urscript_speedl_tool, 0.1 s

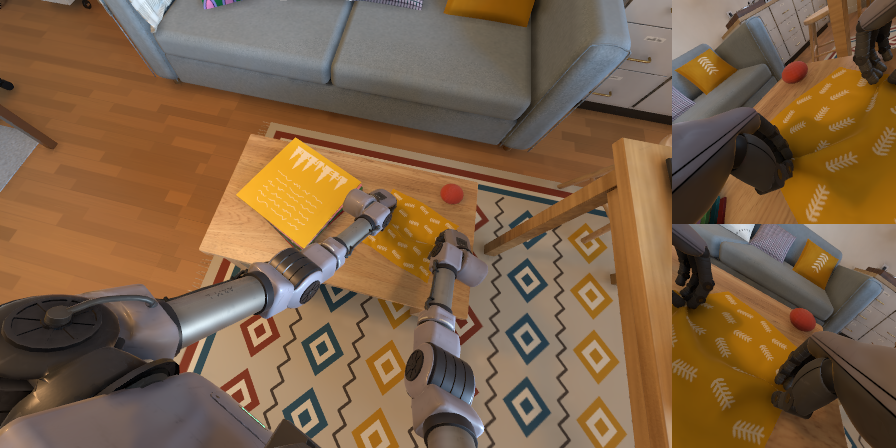R 341 884 264, -10 99 7, 38 -3 93, 9, tips 15 34 124, 21 58 125, 5 58 125, -12 58 122, -30 56 110. L 169 885 378, 11 99 -7, -72 3 -69, 1, tips 16 -43 120, 21 -58 123, 5 -60 124, -12 -59 121, -31 -60 109. Base. Camera 1319, 0 93 36, 100 0 0

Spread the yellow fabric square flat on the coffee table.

speedl(in_tool([0.000, 0.011, 0.000, 0.00, 0.00, 0.00]), a=5) # right
rq_move(252) # right
set_thumb([0.000, 0.016, 0.000]) # right
set_index([-0.001, -0.011, 0.000]) # right
set_middle([0.000, -0.016, 0.005]) # right
set_ring([0.001, -0.015, 0.000]) # right
set_little([0.004, -0.017, 0.000]) # right
speedl(in_tool([0.003, -0.013, 0.005, 0.00, 0.00, 0.00]), a=5) # left
rq_move(255) # left
set_thumb([0.000, 0.000, 0.000]) # left
set_index([0.000, 0.000, 0.000]) # left
set_middle([0.000, 0.000, 0.000]) # left
set_ring([0.000, 0.000, 0.000]) # left
set_little([0.000, 0.000, 0.000]) # left
set_base([0.000, 0.000, 0.00])
